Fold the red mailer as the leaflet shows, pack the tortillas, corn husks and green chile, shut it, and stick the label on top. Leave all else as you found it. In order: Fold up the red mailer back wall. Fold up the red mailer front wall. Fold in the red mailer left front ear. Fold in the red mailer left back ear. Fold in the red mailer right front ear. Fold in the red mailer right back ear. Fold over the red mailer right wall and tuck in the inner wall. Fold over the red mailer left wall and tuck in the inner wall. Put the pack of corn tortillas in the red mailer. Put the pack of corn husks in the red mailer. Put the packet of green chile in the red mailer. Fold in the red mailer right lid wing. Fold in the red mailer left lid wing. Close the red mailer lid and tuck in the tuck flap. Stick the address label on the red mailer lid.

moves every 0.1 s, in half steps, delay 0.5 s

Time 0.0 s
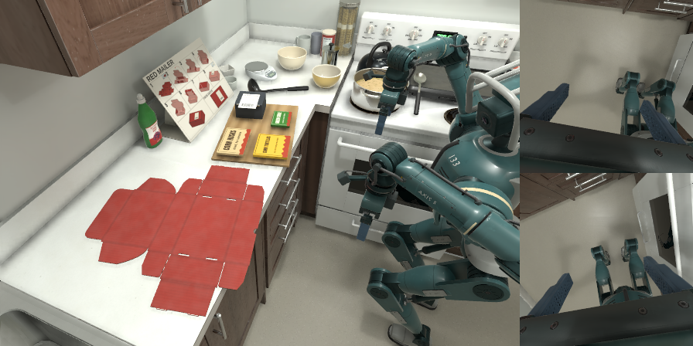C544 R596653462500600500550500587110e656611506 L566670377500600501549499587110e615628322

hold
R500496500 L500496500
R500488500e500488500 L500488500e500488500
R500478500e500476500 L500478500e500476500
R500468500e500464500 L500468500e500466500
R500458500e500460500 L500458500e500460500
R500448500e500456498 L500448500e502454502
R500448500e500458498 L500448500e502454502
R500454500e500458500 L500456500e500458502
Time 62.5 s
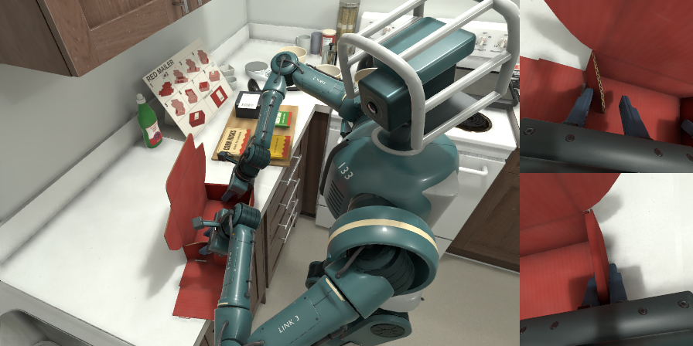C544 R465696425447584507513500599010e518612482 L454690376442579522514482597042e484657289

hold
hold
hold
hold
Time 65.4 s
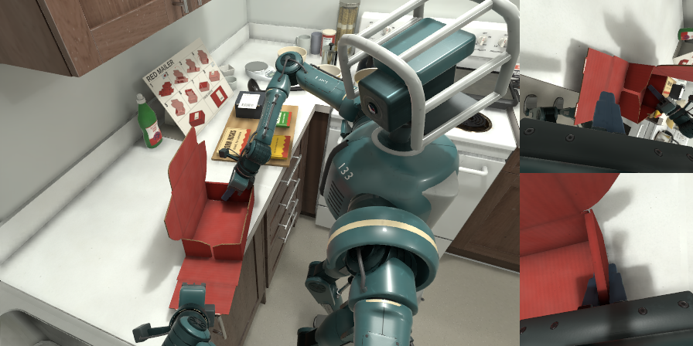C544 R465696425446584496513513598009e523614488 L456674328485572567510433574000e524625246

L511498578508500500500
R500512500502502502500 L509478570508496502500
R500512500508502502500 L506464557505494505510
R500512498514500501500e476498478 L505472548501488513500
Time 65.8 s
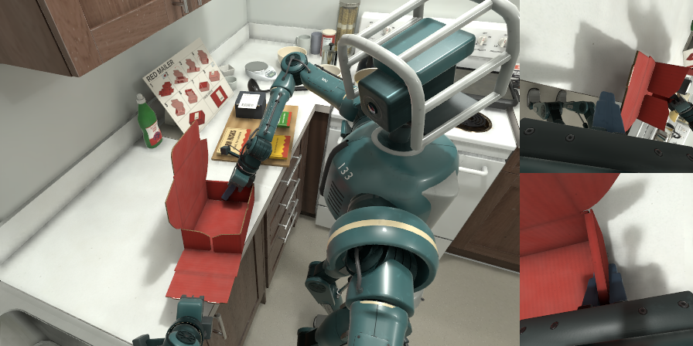C544 R465696426445583489513522597009e526616492 L456684329492572569510432572000e520631248

R499512496516500500500e468492468 L506486544500482518523
R498512498512502501500 L501496533498482520500e496492501
R500512500510504500500 L497494522494486517519e493496503
R500512502510504500500 L493488515493488515500
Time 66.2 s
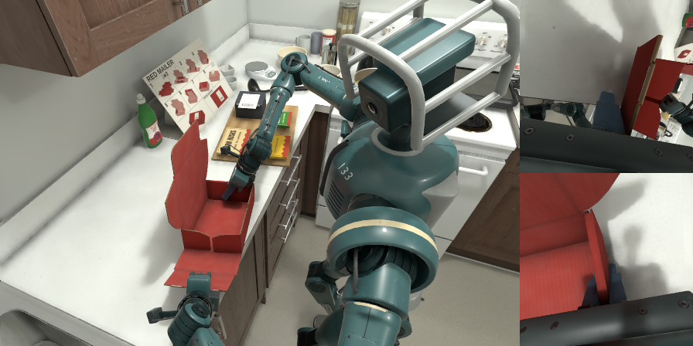C544 R465696426445583490513521597009e526616491 L458684346491567574509427567000e514638251

R500512502510504502500 L491482510491490512519
R500512502510502502500 L490470508489490514500
R500512502508502502500 L492466506487492511500
L493476505492496508500
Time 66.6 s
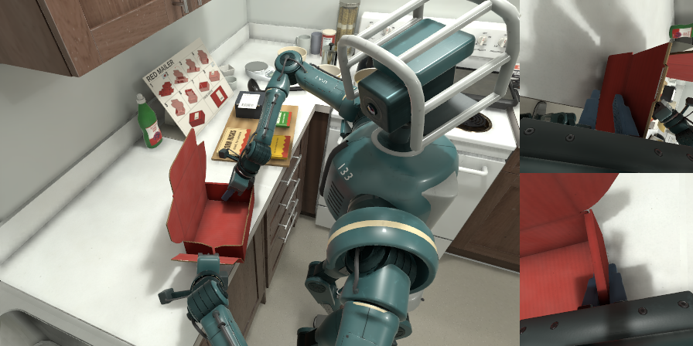C544 R465696425446584500512508599009e521612486 L459680354478566572509428569023e513638252

L496492501497498503500
hold
hold
L502500502
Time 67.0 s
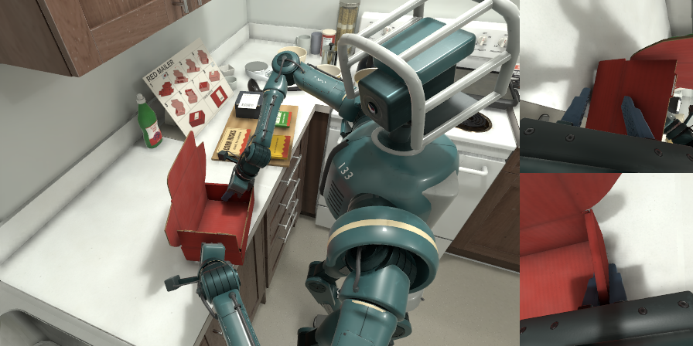C544 R465696425447585504513503599009e518612483 L458677356468568566510433574050e510639254

L504498509498498500500
L505500534493496505500
L504504556488494509500
L501518560491494510500
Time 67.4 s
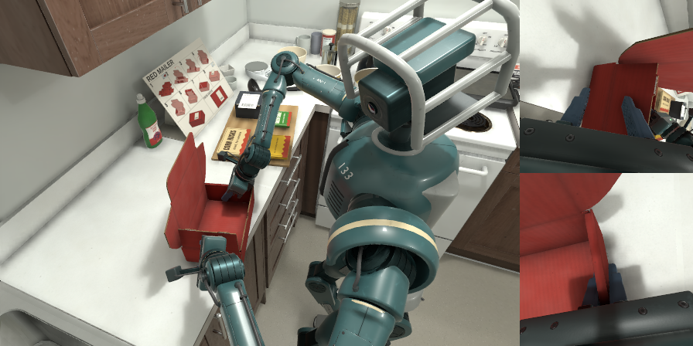C544 R465696425447585506513501599009e518612483 L457673357462569561510437577050e509639255

L499532549494496507500
L500546529487498505500
L499550514476498507500
L499542504468498507500
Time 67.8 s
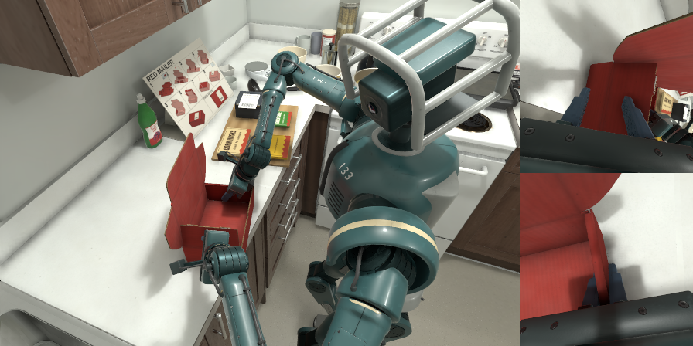C544 R465696425447585506513501599009e518612483 L458673361459570558510440580050e506642257

L498528498463498508491e463508547
L497518497461500508500
L497514497462500506487
L497514497462500504500
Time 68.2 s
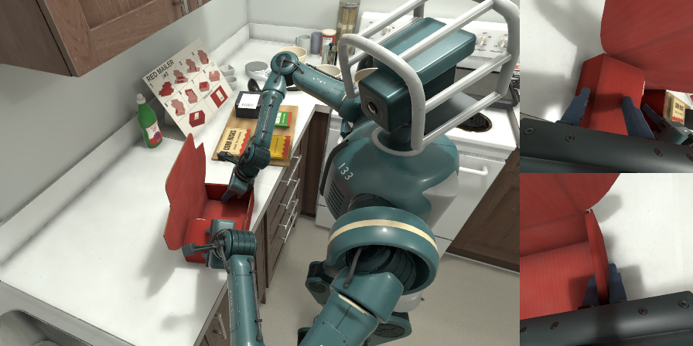C544 R465696425447585507514500599009e517611482 L458678369454572552511446584051e497651268

L498514498464500504494
L498522498469500503496
L498532500477500501497
L498534498488500499500
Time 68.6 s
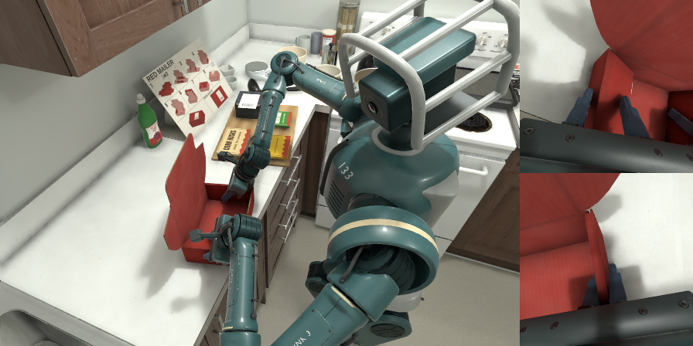C544 R465696425447585507514500599009e517611482 L458684370449580533512469594042e490654278

L499530496496500499494
L498520489
L497514487498500498490
L497514487498500498490
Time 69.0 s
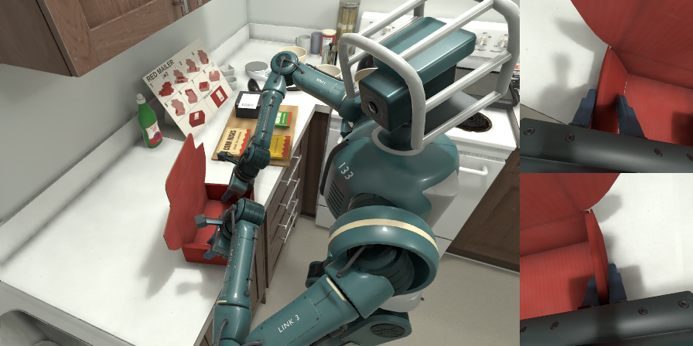C544 R465696425447585507514500599009e517611482 L458687369446583511513495599032e483655289

L498514489497500497490
L498514491495500497490
L498514491493500496490
L498516491493500496490
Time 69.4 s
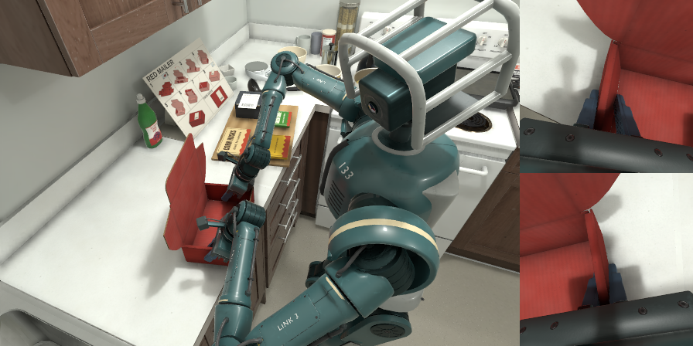C544 R465696425447585507514500599009e517611482 L458690368445583508513500599024e483656290

L497516493493500496491
hold
hold
hold
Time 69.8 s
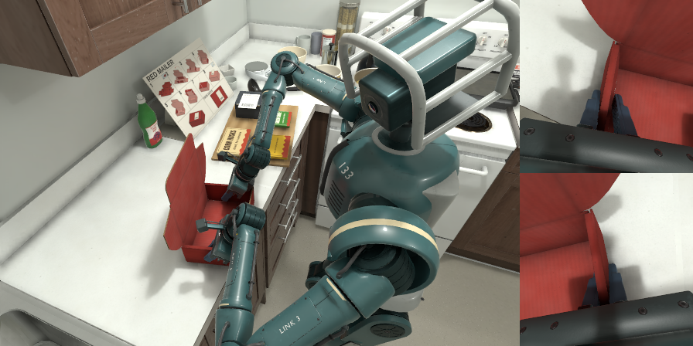C544 R465696425447585507514500599009e517611482 L458690367445583510513497599019e484656288

hold
L499518494493500496510
L499520494493500496509
L497508497
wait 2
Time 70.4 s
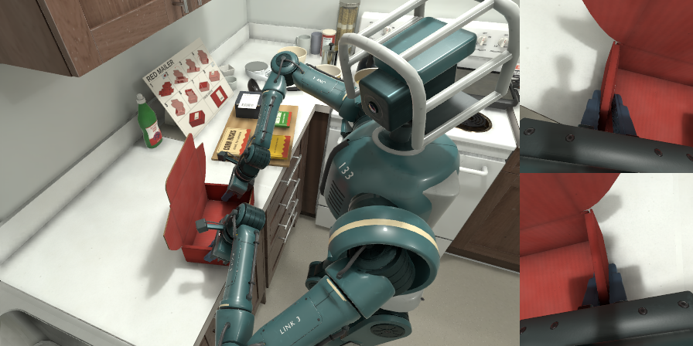C544 R465696425447585507514500599009e517611482 L458690367445583510513497599018e484656288

L498502498
L498502498498500500494
hold
L495500495
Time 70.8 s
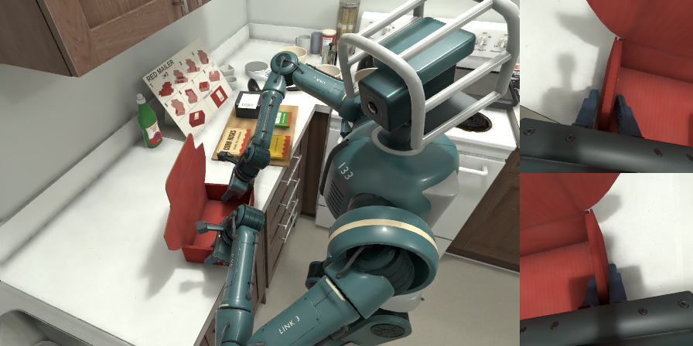C544 R465696425447585507513500599009e517611482 L458692367446584508513499599028e484656288

L495500495500498500493
hold
R501512504502500502500 L497500495
hold
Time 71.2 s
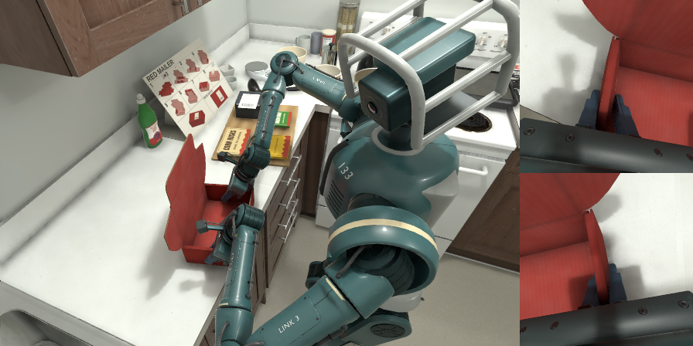C544 R465696425447585507513500599009e517611482 L458692367446584507514500599022e484656289

L498500498498500502491
L498500498498500502491
L498500500498500500493
L500500502498500500494
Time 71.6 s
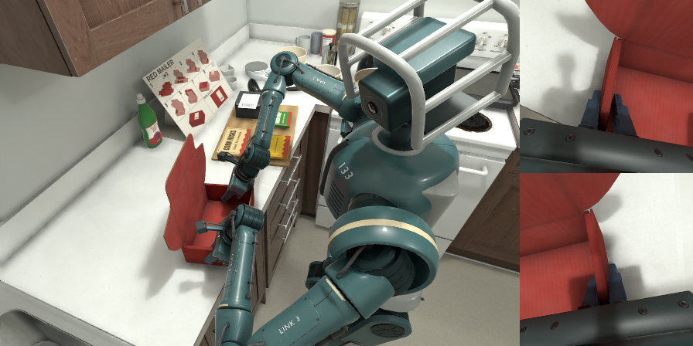C544 R465696425447585507513501599009e517611482 L458692367446584508513499599018e484656288

L499500504498500500495
hold
hold
hold
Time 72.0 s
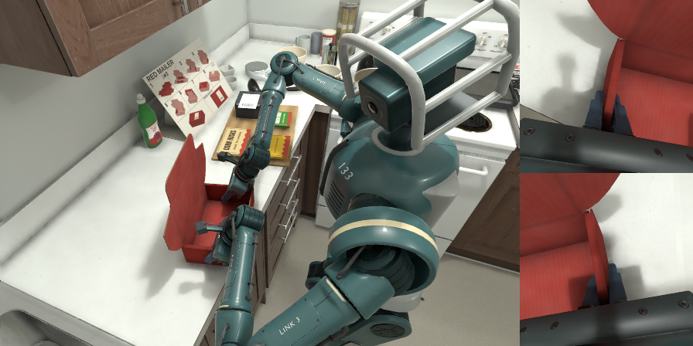C544 R465696425447585507513500599009e517611482 L458692366446584508513499599012e484656288

L499500504500500500508
L499502504
L499508504
L499514504e498500498
L499522504
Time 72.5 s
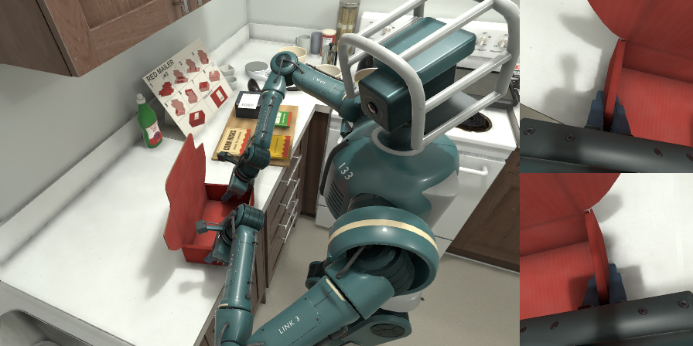C544 R465696425447585507514500599009e517611482 L458692366446584506513501599009e484656288

L501528504500500498508
L501532504
L501532504
L501532504
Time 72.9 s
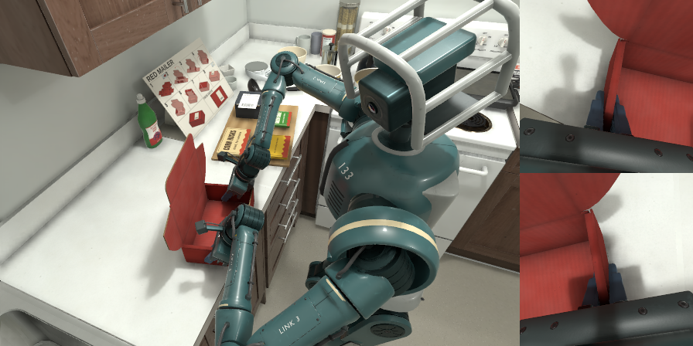C544 R465696425447585507514500599009e517611482 L458692366446584506513501599009e484656288

L499536504
L499536504
hold
hold
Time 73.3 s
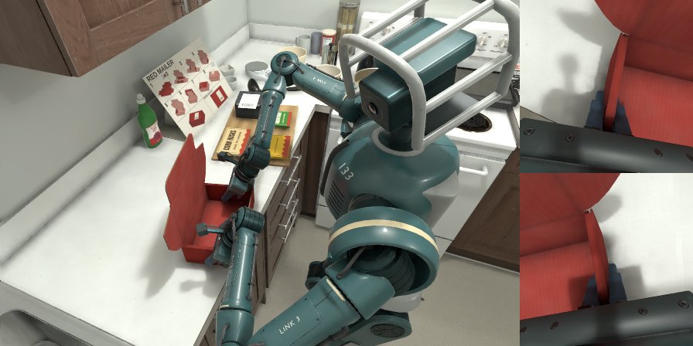C544 R465696425447585507514500599009e517612482 L458694366446584506513501599010e484656288

L497530503501500504500
R499512504 L497522503
L497514503
L497512503
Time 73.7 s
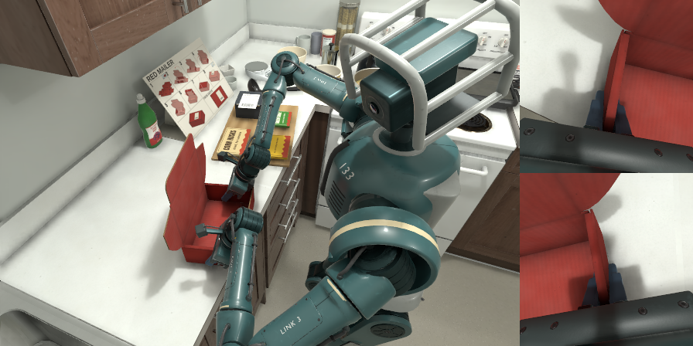C544 R465696425447585507514500599009e517612482 L458695366447585506513501599010e484657288

hold
hold
R500502502500500500500 L498500502500500502490
R499490504 L497490503500502500500
R504480526498506500500 L492480527500506500500
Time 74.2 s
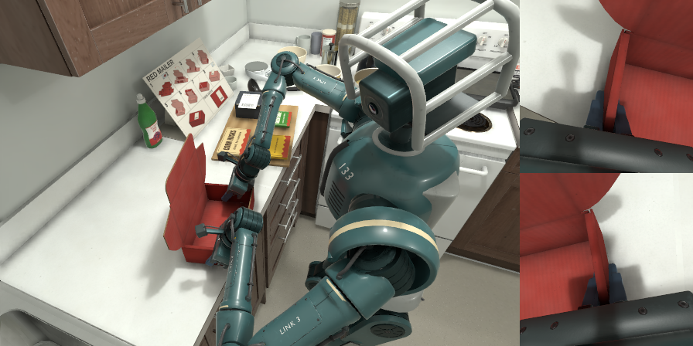C544 R465696425447585507514500599009e517612482 L458695366448585506513501599010e484657288

R513476552498510498500 L488478555500512500500
R515486569500514500500 L483486574498516500500e472492559
R514496573498516500500 L480496580500516502500e475494564
R514500573500516500500e553514547 L481502582500516502500
R517500571500516500500e555522545 L482504580500516500500
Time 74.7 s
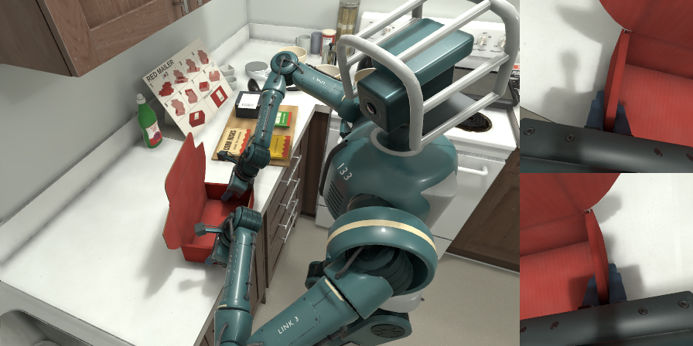C544 R465694426447585507514500599009e518611482 L458694367448585507514501599009e484657288

R516504567498516500500e549516536 L482506578500516500500
R513510560498514500500e543514528 L484510570500514502500
R508518545500510500500e530522521 L488518553500510502500
R508524528500508500500e519530515 L492526535500508502500
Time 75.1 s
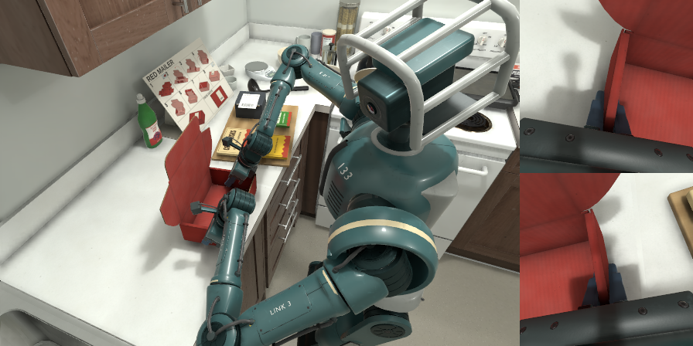C544 R468692440449585513525500597009e527610491 L454691382449585512525501597009e479655300

R503516513e510524509 L496518518
R501506504498502500519 L499508506500500500519
R500504502498500500500 L500506502500500500500
hold
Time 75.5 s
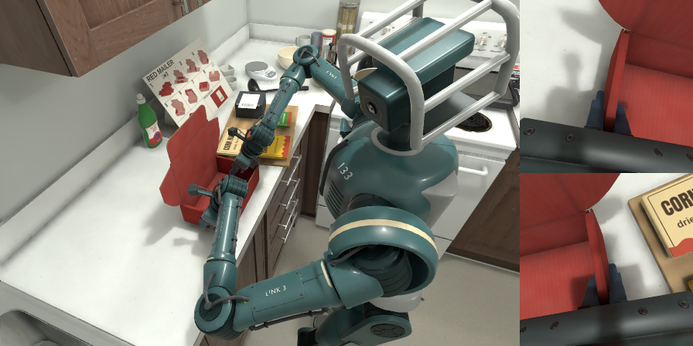C544 R471693453450585518535500594009e537613498 L451692397451585517534501594009e476655313

hold
R500500500 L500500500
R504470499 L504472499
R511436496 L509436496
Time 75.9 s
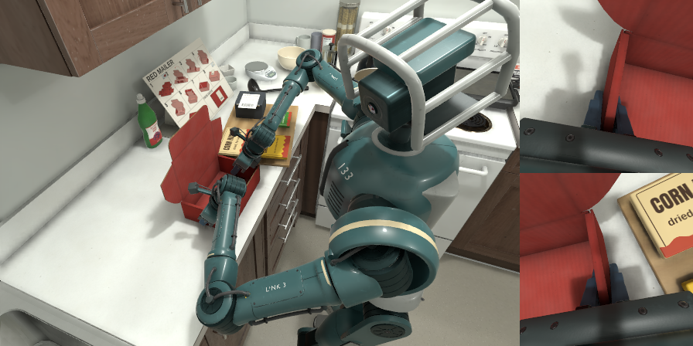C544 R472696457451585520538501592017e540618500 L450695401452585519538500593018e476656316

R513416495e525460506 L512416494
R513422495500498498492 L514420493500502502492
R507450495503484497500 L515446495494514499500
R505482495506472493500 L515472495491526496500
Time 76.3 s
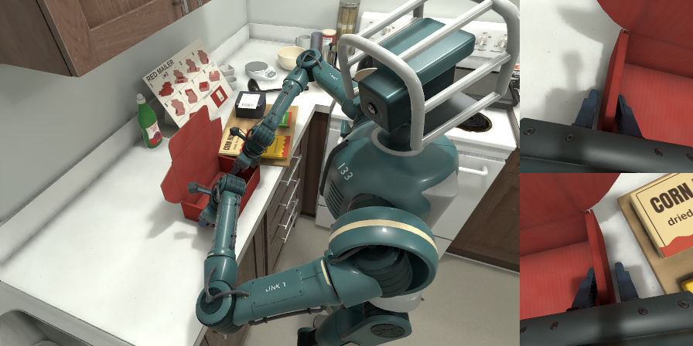C544 R472695456451585520538501592028e540618501 L450695401452586519538501592028e476656316

R505496495506466491500 L517486496489534493500
R505498495504464491500 L519488496489536493500
R505498495504462491500 L521490499487536493500
R505498495506462491500 L520492502487536493500
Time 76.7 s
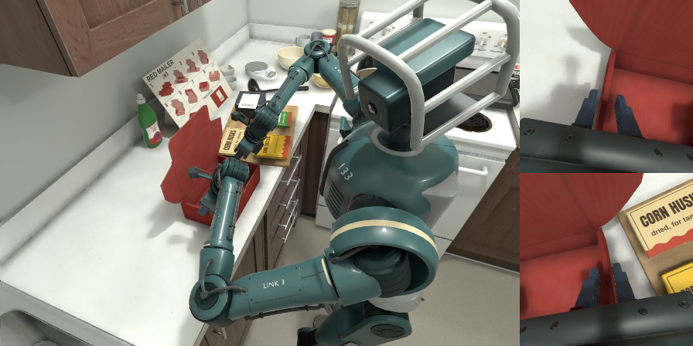C544 R474680456451585519538500593022e545611502 L453680401451585520539501592028e474650317

R505496495506464491500e512490503 L520494504487536493500
R505496495504464491500 L521496507489536493500
R507496495504464491500 L522496511489536493500
R507498495506464491500 L522498513489534493500
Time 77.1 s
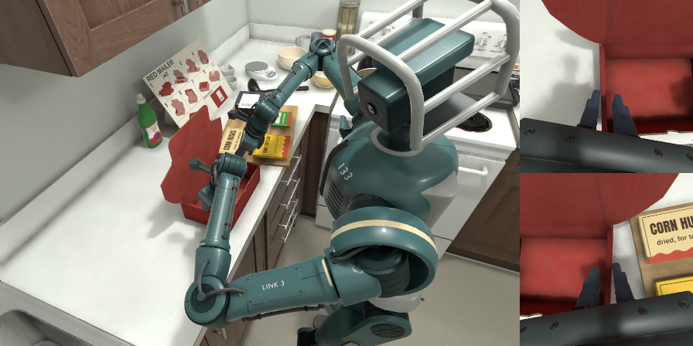C544 R476677454453588510511495599020e549610503 L457675400461589524561506579020e473647315

R507498497506464491500 L522500513487534493500e496486518
R507496497506464491500 L522500511487536493500e496484518
R507496495506464491500 L522498511489536493500
R507496495504464491500 L522500511489536493500
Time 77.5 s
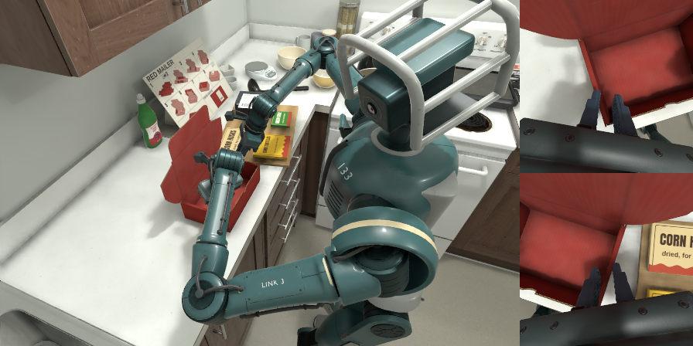C544 R477677453458591501484492598020e552609504 L461674401472593525580508559020e472644315

R507496495504464491500 L522500511487536493500
R507498497506464491500 L520498511487534493500
R507498497506462491500 L520498511489534493500
R507496497506462491500e489490493 L520498511489536493500
